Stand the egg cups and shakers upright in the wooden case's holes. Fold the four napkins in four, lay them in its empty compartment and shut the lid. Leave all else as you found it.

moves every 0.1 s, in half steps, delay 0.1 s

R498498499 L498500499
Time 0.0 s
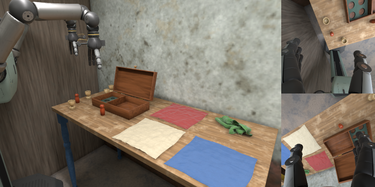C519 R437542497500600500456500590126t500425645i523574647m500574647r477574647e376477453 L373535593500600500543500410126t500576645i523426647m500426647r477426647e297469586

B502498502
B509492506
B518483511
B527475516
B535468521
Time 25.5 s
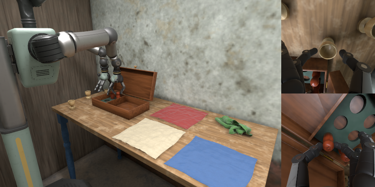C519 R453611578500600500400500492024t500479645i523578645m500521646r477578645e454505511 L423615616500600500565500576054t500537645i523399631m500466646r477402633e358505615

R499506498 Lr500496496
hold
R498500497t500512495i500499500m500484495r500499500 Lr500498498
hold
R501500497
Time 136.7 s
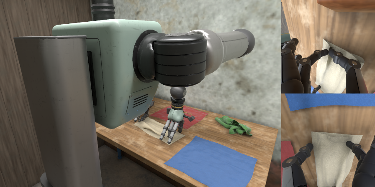C519 R544628453500600500435499424085t500452645i523603629m500554646r477603629e585512409 L497625487468587462556550566000t500510643i523423645m500494644r477423645e463515508

R497502497m500501500
Rm500498500
Rm500497500
Rm500495500
Rm500494500
Rm500493501
Rm500493501
Rm500493501
Rm500493501
R500498497m500493501
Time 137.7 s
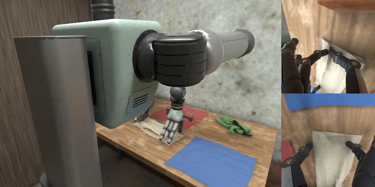C519 R544628452500600499435499424084t500450645i523603629m500552646r477603629e585513409 L497625487468587462556550566000t500510643i523423645m500494644r477423645e463515508

R500490497m500493501
R500480497
R497472497m500499500
R497472497m500502500
R497480497m500499499
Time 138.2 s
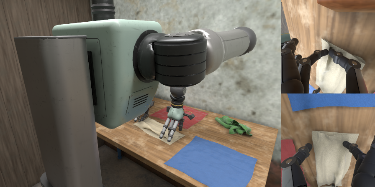C519 R544624452500600500435500424077t500450645i523603629m500545647r477603629e585510408 L497625487467587462556550566000t500510643i523423645m500494644r477423645e463515508

R497490497t500504500m500496500
R497496497500502500500t500507500m500492500
R495498494t500510500m500490500
R492498491500504500500t500511500m500488500
R490500488500504500500t500509500m500488500
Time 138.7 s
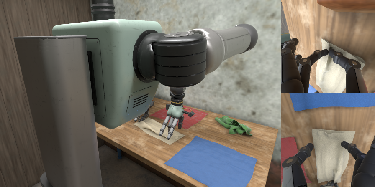C519 R543622451500600500434500424066t500455645i523603629m500539647r477603629e586509408 L497625487468587462556550566000t500510643i523423645m500494644r477423645e463515508

R488500489500504500500t500510500m500488500
R488500489500504500500t500510500m500488500
R488500489500504500500t500512500m500494500
R488500489500504500500t500512500m500494500
R488498489500504500500t500502500m500496499
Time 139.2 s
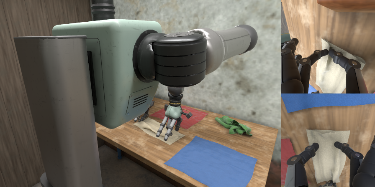C519 R540622449500600500431500427036t500469645i523603629m500522647r477603629e586509408 L497625487468587462556550566000t500510643i523423645m500494644r477423645e463515508

R490498488500504500500t500507498i500497503m500485496r500498502
R490500488500504500500t500502500i500499500m500499500r500500499
R488500489500506500500t500505500
R488500489t500503500m500500499r500500499
R488500489500504500500t500502500m500503500
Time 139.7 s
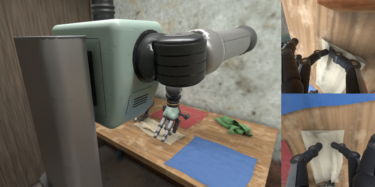C519 R538622447500600500429500430020t500476644i523601631m500514645r477601631e586510408 L497625487468587462556550566000t500510643i523423645m500494644r477423645e463515508

R488498489500504500500t500501500i500502498r500502498
R489498491500504500500m500503501r500502498
R491500489500504500500i500502498m500502501
R492500491500504500500r500502498
R495498494
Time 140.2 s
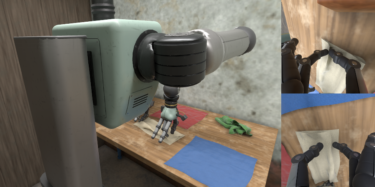C519 R534622444500600500426500433022t500479645i523597634m500518646r477597634e585511409 L497625487468587462556550566000t500510643i523423645m500494644r477423645e463515508

hold
hold
R499506498502500499500
R499514498503500497500
R502522499505500496500e495506507
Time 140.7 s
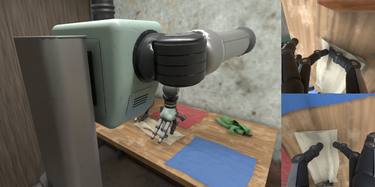C519 R534622444500600500425500434023t500479645i523596635m500519646r477595635e585511409 L497625487468587462556550566000t500510643i523423645m500494644r477423645e463515508

R502524499505500496500e492510507
R499520498505500496500
R500518497503500497500
R500506500
hold
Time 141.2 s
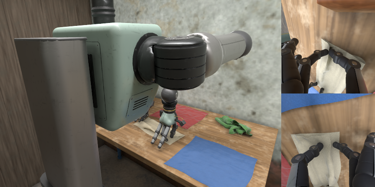C519 R534628444503600504425505434023t500479645i523596635m500519646r477595635e584514410 L497625487468587463556549566000t500510643i523423645m500494644r477423645e462515508

Rt500501500i500507494m500500501r500507494
Rt500502500m500498500
R500504497t500508497i500504497m500488496r500504496
Rt500513495i500498501m500480492r500499501
Rt500516494i500494505m500477490r500495504
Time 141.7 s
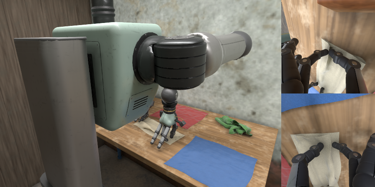C519 R534628444503600504425505434017t500481644i523600632m500515645r477599633e584514410 L497625487468587462556550566000t500510643i523423645m500494644r477423645e462515508

Rt500514495i500494505m500482492r500494504
R499500498t500513495i500494505m500484492r500494504
R499502498t500515494i500494504m500482491r500495504
Rm500481490r500493504
R499502498t500515494i500497502m500480490
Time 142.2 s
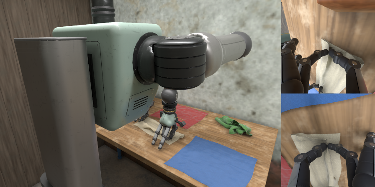C519 R534628444503600504425505434000t500488642i523591638m500506642r477591639e584515410 L497625487468587462556550566000t500510643i523423645m500494644r477423645e462515508

Rt500515493i500496503r500496502
Ri500495503m500479489r500495502
Rt500516493i500498501r500495502
Ri500501499r500495502
R500498500i500499500r500496502
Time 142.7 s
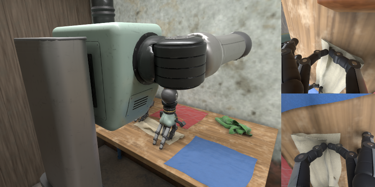C519 R534628444503600504425505434000t500488643i523585642m500506643r477582643e584515410 L497625487468587462556550566000t500510643i523423645m500494644r477423645e462515508

R503492503498500501500 L502496499
R504484505497500503500t500516492i500496502m500478488 L503490500
R504480505495500504500i500496502 L504486502
R505480503495500504500t500517492i500496502 L504484502
R505480503497500503500 L503484503499500498500
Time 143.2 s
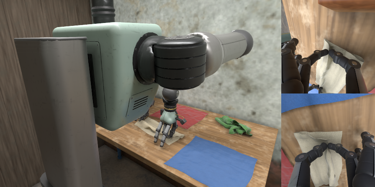C519 R535626445502600502425502434000t500489643i523583643m500506643r477578645e584513410 L498624487468587462556550566000t500510643i523423645m500494644r477423645e462514508

R504482505495500504500i500497501 L503486503500500497500t500484492
R504486505492500507500 L503488503503500497500
R504488505492500507500i500498501 L503490500505500496500
R504490502492498507500 L503490500505500496500
R504490502492498507500 L500490500505500496500
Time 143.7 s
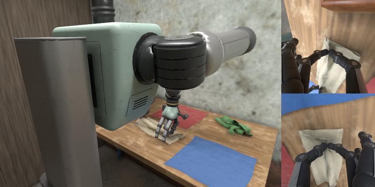C519 R536621446497600496425495434000t500489643i523579645m500506643r477578645e585510408 L499621488470588464557547567000t500510643i523423645m500494644r477423645e461512509

R504488505494500508500i500499500 L501488502505500496500
R504488505492500509500 L501488502505500496500
R504488502491498508500 L503488500
R504488502492498507500 L502490499503500497500
R505488503492498507500 L501490502505500496500
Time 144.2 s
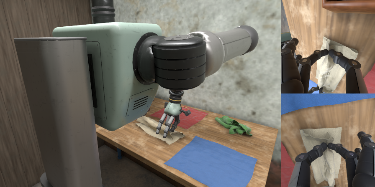C519 R537619447490599489427486434000t500489643i523577645m500506643r477578645e586510407 L500618489472590467559543569000t500510643i523423645m500494644r477423645e458509509

R505490503492500507500 L501488502506500498500
R503490503492500507500 L501488502506500498500
R503490503492498507500 L500490500505500496500
R505488503492498507500 L500490500505500496500
R504488502492500507500 L500490500505500496500
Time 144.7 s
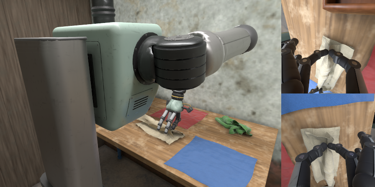C519 R538616448483597481429475434000t500489643i523577645m500506643r477578645e585509408 L500615490475592471560538570000t500510643i523423645m500494644r477423645e455507510

R504490502491500508500 L503490500505500496500
R504492502492498507500 L502492499
R501492502494498505500 L502494499502500499500
Rm500477488
L499498498
